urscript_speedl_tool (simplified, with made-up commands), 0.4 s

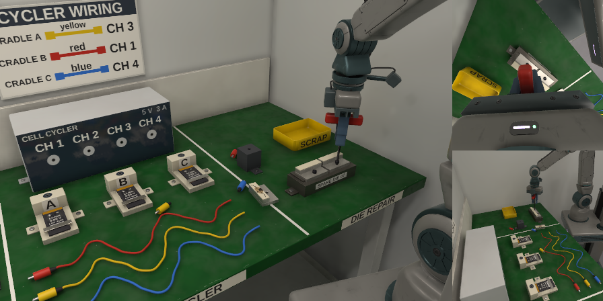R 254 381 759, 0 100 0, -21 0 -98, 17. Camera 489, -1 47 88, 100 2 0

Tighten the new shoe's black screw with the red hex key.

speedl(in_tool([-0.002, -0.003, -0.007, -0.01, 0.00, 1.30]), a=5)
rq_move(254)
